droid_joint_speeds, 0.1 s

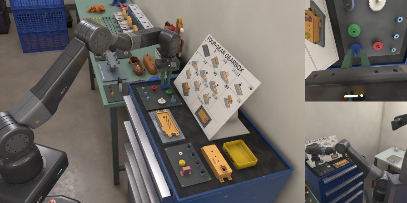R joints -63 62 34 0 83 118, 442 606 45, 0 0 -100, -82 -57 -1, 19. Torso joints 499. Base. Camera 658 -455 771, -20 76 -62, 95 29 6

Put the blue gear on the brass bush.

[-0.01, -0.01, 0.02, 0.00, 0.00, 0.01, 1.00, 0.000, 0.000, 0.000, 0.00]
